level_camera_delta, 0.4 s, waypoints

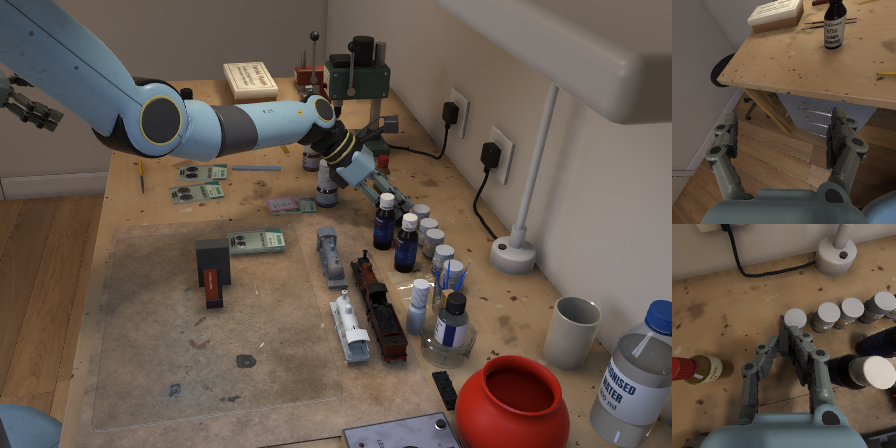R 142 557 938, 73 69 0, 1 0 -100, 11. L -577 506 1218, 61 50 62, 52 34 -78, 104. Camera 599, 2 54 84, 100 -5 0

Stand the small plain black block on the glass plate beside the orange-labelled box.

R479429493500500500489 L500500500
